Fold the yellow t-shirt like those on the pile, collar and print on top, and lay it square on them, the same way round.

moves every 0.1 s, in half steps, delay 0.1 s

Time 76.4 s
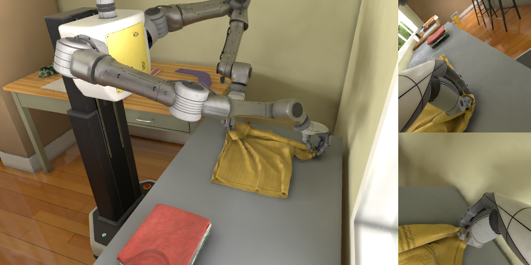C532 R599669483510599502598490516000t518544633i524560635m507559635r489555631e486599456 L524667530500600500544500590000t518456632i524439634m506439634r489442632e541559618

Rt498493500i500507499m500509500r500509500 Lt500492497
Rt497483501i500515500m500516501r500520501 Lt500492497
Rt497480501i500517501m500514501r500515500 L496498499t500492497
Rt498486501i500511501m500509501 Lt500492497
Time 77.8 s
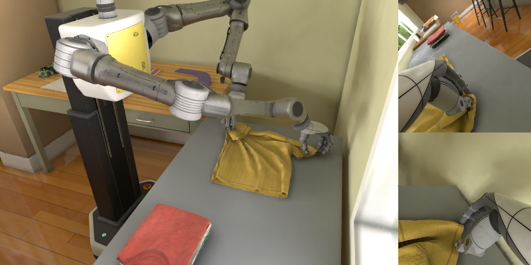C532 R599669483508600502598491516036t514524634i525576636m507577636r489578631e486598456 L524667530500600500544500590000t518456632i524439634m506439634r489442632e541559618

R489450503e501468477 Lt500492497
R485446502 Lt500492497
R481450501 Lt500492497
R470454495499502502500 Lt500492497
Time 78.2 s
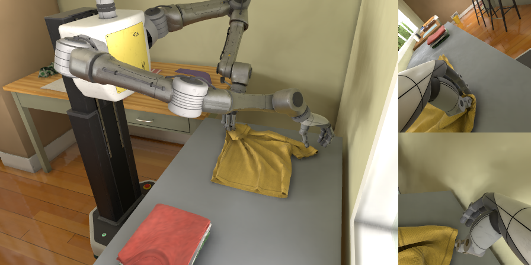C532 R598660483509600501598491516037t514524634i525577636m507578636r489579631e486592450 L524667530500600500544500590000t518456632i524439634m506439634r489442632e541559618

R458458485499504502500 Lt500492497
R445460475501506504500 Lt500492497
R433464467500506506500 Lt500492497
R422468460500508506500e462474426 Lt500492497
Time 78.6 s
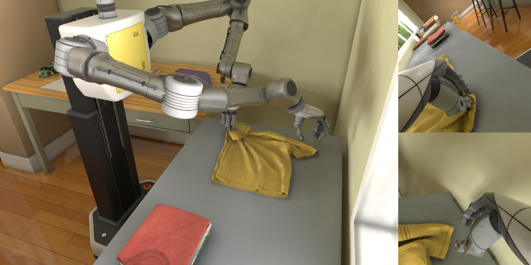C532 R590651480508600501599492513038t514524634i525577636m507578636r489579631e482587438 L524667530500600500544500590000t518456632i524439634m506439634r489442632e541559618

R417472456500508506500e457476427 Lt500492497
R411474454500510506500e449478426 Lt500492497
R408478453500510508500e449480432 Lt500492497
R408484453500510508500e444482435 Lt500492497
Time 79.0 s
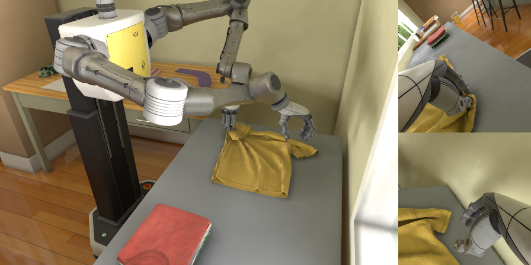C532 R574645472505600500600495507038t514524634i525577636m507578636r489579631e472582422 L524667529500600500544500590000t518456632i524439634m506439634r489442632e541559618

R409488454500510506500e445488441 Lt500492497
R415494457501510504500e445494448 Lt500492497
R417496462501510504500e444494452 Lt500492497
R420500467501510504500e450498460 Lt500492497
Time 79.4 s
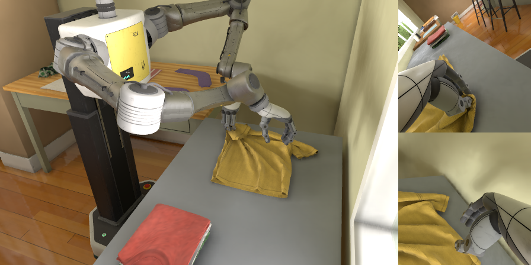C532 R556642464502600500600498499038t514524634i525577636m507578636r489579631e459579409 L524667529500600500544500590000t518456632i524439634m506439634r489442632e541559618

R422500468501512502500e445502460 Lt500492497
R424500469499512502500e448502465 Lt500492497
R421502470499512502500t500501500r500499500e445502467 Lt500492497
R419504471499514502500e445498469 Lt500492497
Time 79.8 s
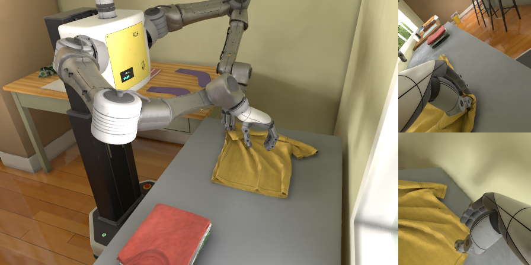C532 R540642457501600500600499491038t514524634i525577636m507578636r489579631e447579400 L524667529500600500544500590000t518456632i524439634m506439634r489442632e541559618

R419506471501514502500m500499500 Lt500492497
R423506472499514502500 Lt500492497
R427506474499514502500i500499500 Lt500492497
R434506478499512502500 Lt500492497
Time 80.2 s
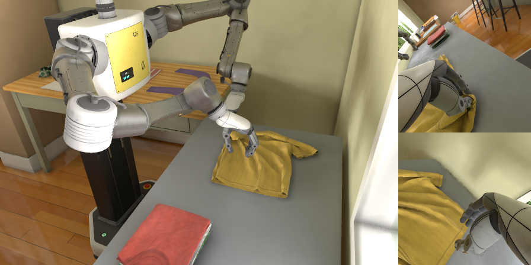C532 R524643452501600500598499482036t514524634i525577636m507577636r489578631e434579394 L524667529500600500544500590000t518456632i524439634m506439634r489442632e541559618

R443506483501510502500 Lt500492497
R456506487499508502500 Lt500492497
R467504490500506500500 Lt500492497
R479504494 Lt500492497
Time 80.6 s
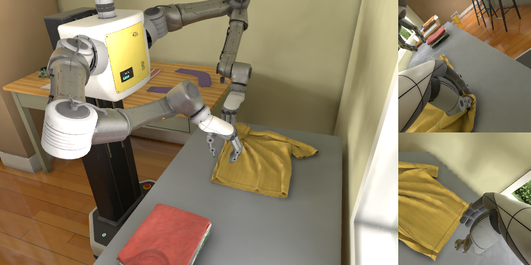C532 R513644448500600500597500475036t514524634i524577636m507577636r489578631e425580391 L524667529500600500544500590000t518456632i524439634m506439634r489442632e541559618

Lt500492497
R496500501 Lt500492497
Lt500492497
Lt500492497
Lt500492497
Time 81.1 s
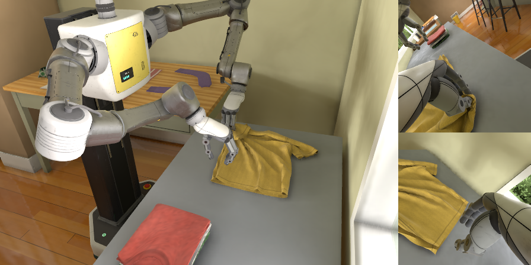C532 R509645447500600500596500473036t514524634i525576636m507577636r489578631e422581390 L524667529500600500544500590000t518456632i524439634m506439634r489442632e541559617

Rr500499500 Lt500492497
R499500502500502500500 Lt500492497
R501504504t500501500 Lt500492497
R505514512500506500500 Lt500492497
R511524520500508500500i500499500m500499500 Lt500492497
R514532523500510500500e538530518 Lt500492497
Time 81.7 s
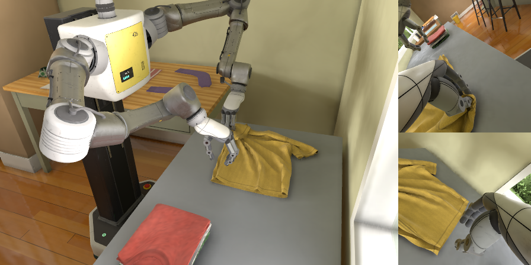C532 R510647448500600500596500471035t514525634i525576636m507577636r489577631e424582391 L524667529500600500544500590000t518456632i524439634m506439634r489442632e541559617

R513536525500510500500t500501500r500499500 Lt500492497
R512536522500510500500 Lt500492497
R509538519500508500500i500499500m500499500 Lt500492497
R507540512500506500500 Lt500492497
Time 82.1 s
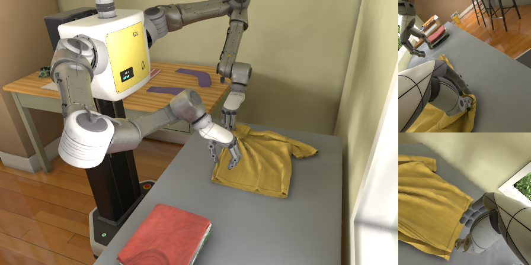C532 R513655453500600500593500463034t514526634i524576636m507576636r489576631e431589395 L524667529500600500544500590000t518456632i524439634m506439634r489442632e541559617

R503542509500504500500t500501500r500499500 Lt500492497
R501542504 Lt500492497
R499542502e503526509 Lt500492497
R498540501e500522506 Lt500492497
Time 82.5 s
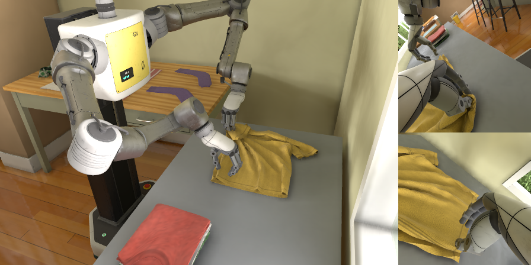C532 R514664455499600500592501461032t515526634i524575636m507575636r489575631e433597397 L524667529500600500544500590000t518456632i524439634m506439634r489442632e541559618

R498538499e498522506 Lt500492497
R498528499 Lt500492497
R498516499 Lt500492497
Lt500492497
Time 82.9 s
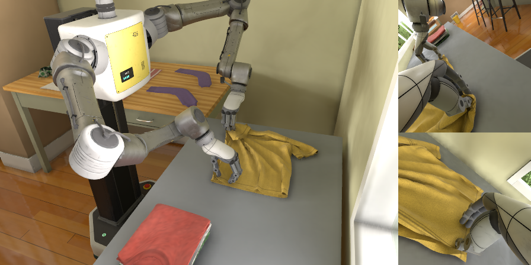C532 R514671455499600500592501461032t515527634i524575636m507575636r489575631e433601398 L524667529500600500544500590000t518456632i524439634m506439634r489442632e541559618

Lt500492497
Lt500492497
Lt500492497
Lt500492497
R498502501i500499500m500499500r500497500 Lt500492497
R495502503t500506499i500496499m500498499r500494500 Lt500492497
Rt501511498i500494499m500496499 Lt500492497
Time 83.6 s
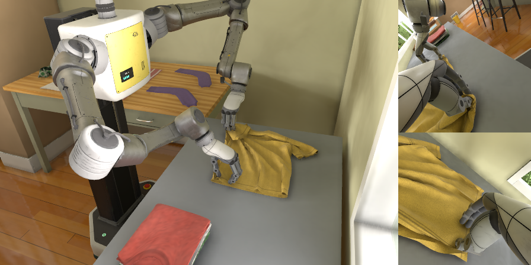C532 R514671455500600500592500461032t515527634i524575636m507575636r489575631e433601399 L524667529500600500544500590000t518456632i524439634m506439634r489442632e541559617

R495502503t501515496i500492498m500495498r500496500 Lt500492497
R495502503t501512497m500496499r500498500 Lt500492497
R493500502t500508498i500495499m500497499r500498500 Lt500492497
R493498502t499504500m500498500r500498500 Lt500492497
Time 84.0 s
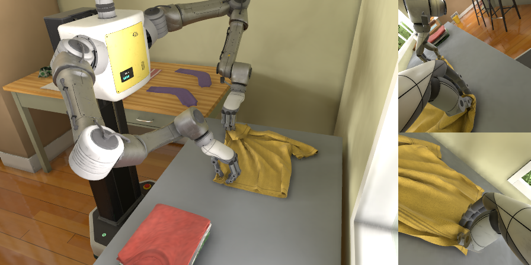C532 R514672455500600500592500461012t517540631i524567634m507570634r489568631e433602399 L524667529500600500544500590000t518456632i524439634m506439634r489442632e541559617

R493498502t499503500i499497500m500497500r500498500 Lt500492497
R495500503t499503499m500497500r500497500 Lt500492497
R495500503t499503499i500497499m500497500r500497500 Lt500492497
R495498503t499503499i500496499m500497500r500497500 Lt500492497
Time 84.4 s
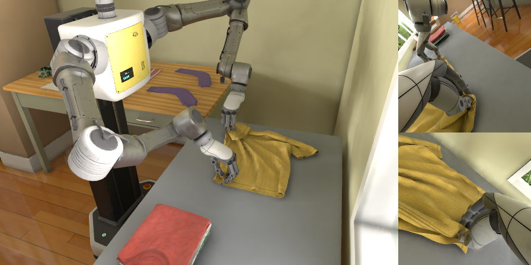C532 R513672455500600500592500461006t518543631i524564634m507567634r489566631e432602399 L524667529500600500544500590000t518456632i524439634m506439634r489442632e541559617

R493498502t499503500 Lt500492497
R493498502t499503500 Lt500492497
R493500502t499504499i500497499m500498499r500498500 Lt500492497
R495500503t499504499i500496500m500497500 Lt500492497
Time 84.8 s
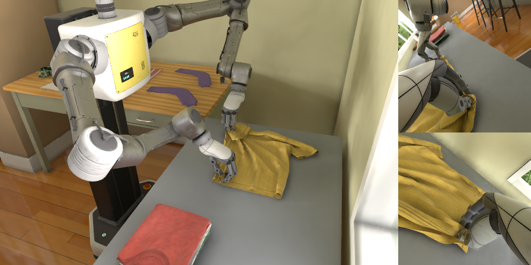C532 R512672456500600500592500461003t518545631i524562634m507565634r489563631e432602398 L524667529500600500544500590000t518456632i524439634m506439634r489442632e541559617

Rt499504499r500498500 Lt500492497
Rt499504499i499495499 Lt500492497
Rt500506498i499495498m500497499r500498500 Lt500492497
Rt500506498i499495498m500496499r500498500 Lt500492497
Rt500506498 Lt500492497
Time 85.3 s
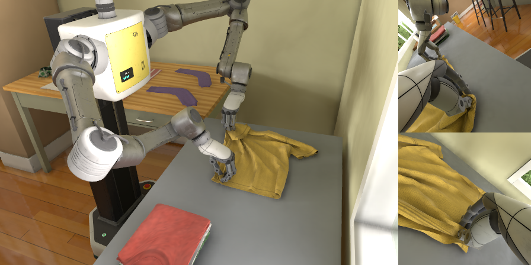C532 R512672456500600500592500461001t518545632i524562634m507563635r489560631e432603399 L524667529500600500544500590000t518456632i524439634m506439634r489442632e541559617

Rt500506498 Lt500492497
Rt500506498 Lt500492497
Rt500506498i499494499 Lt500492497
Rt500506498 Lt500492497
Rt500507498r500499500e488530507 Lt500492497
Rt500508498i500494498m499496499e470566516 Lt500492497
Rt500508498r500498500e460588523 Lt500492497
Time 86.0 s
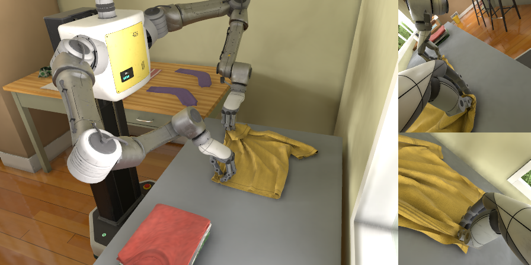C532 R512671456500600500592500461001t518544632i524561635m507562635r489559631e431604399 L524667529500600500544500590000t518456632i524439634m506439634r489442632e541559617

Rt500508498e457592531 Lt500492497
R498500499t500509497i499493498m500495498e459594540 Lt500492497
R498500499499502498500t500509497r500499500e460594549 Lt500492497
Rt500509496r500499500e464594556 Lt500492497
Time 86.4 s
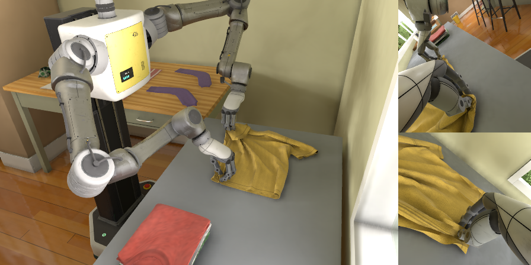C532 R512671456500600501592501462000t518545633i525561635m506562635r489557631e423622405 L524667529500600500544500590000t518456632i524439634m506439634r489442632e541559618

Rt500509496e466592565 Lt500492497
Rt500509496r500499500e471584569 Lt500492497
R497500497t500510497i499493497e482554551 Lt500492497
R495498496t500510497e493524523 Lt500492497
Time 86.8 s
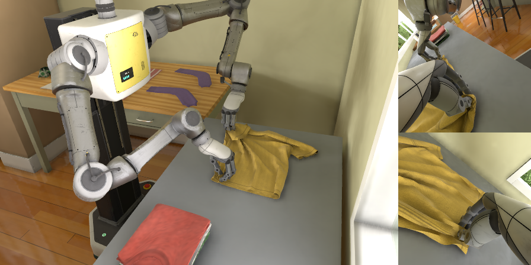C532 R512671456500600501592500461000t518544633i525560635m506561635r489556631e416640417 L524667529500600500544500590000t518456632i524439634m506439634r489442632e541559617

R494490498t500510497 L496496501t500492497
R492480498t500510497 L496494501t500492497
R489470497t500509497 L496492501t500492497
R484464497t500509496 L493492502t500492497
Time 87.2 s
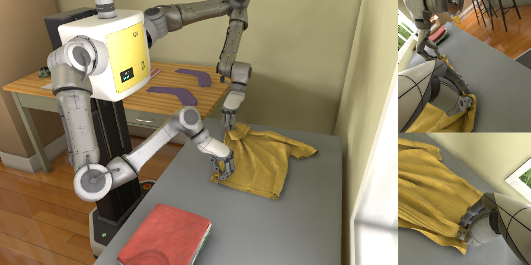C532 R511669456501600500592500461000t518545633i525560635m506561635r489556631e415643419 L524666530500600500544500590000t518456632i524439634m506439634r489442632e541559618

R482464499t500509496 L493492504t500492497
R478468496t500509496 L493490504t500492497
R476472497t500510497 L493490502t500492497
R474474496499500502500t500510497 L493490502t500492497
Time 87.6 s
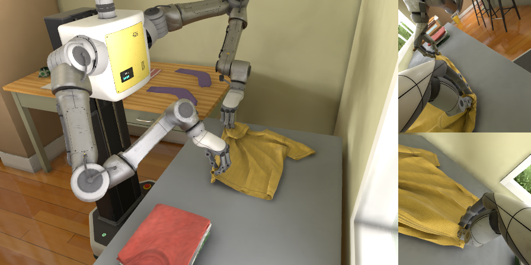C532 R507662455501600500592499461000t518544633i525560635m506561635r489556631e414641417 L523665530500600500544500590000t518455632i524439634m506439634r489442632e540558619

R471476498t500510497 L493492502t500492497
R470476497t500510497 L493492502t500492497
R465478498t500509497 L493492502t500492497
R463480499t500509497m500496499 L493490502t500492497
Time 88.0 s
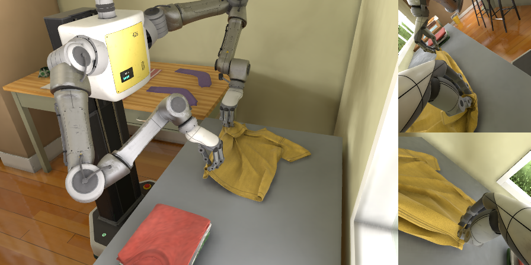C532 R501657455500600500592500461000t518545633i525560635m506561635r489556631e412640416 L522663531500600500544500590000t518455632i524439634m506439634r489442632e540557620

R460482500t500509497i499492498m500496499r500499500e479490487 L495490503t500492497
R458484500t500510497 L495490503t500492497
R458486500t501510496m500496498e473504500 L494492505t500492497
R460486502500498500500t501511496i498491497m500496499r500499500e467580580 L493492504t500492497
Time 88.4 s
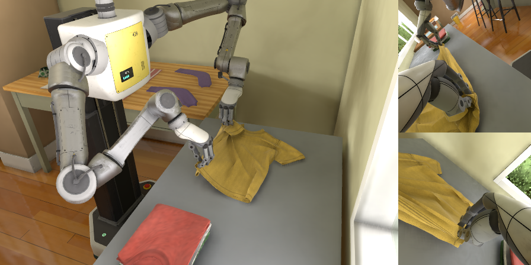C532 R493654455500600500592500461000t518545633i525560636m506559635r489555631e407638414 L522661531500600500544500590000t518455632i524439634m506439634r489442632e539556621

R466486502499498498500t501511496e473638665 Lt500492497
R465496500500502500500t501511496r500499500e484638710 L495494503t500493497
R471502498t501511496m500496498e497584662 Lt500493497
R482506497499502504500t501511496r500499500e502538590 Lt500493497
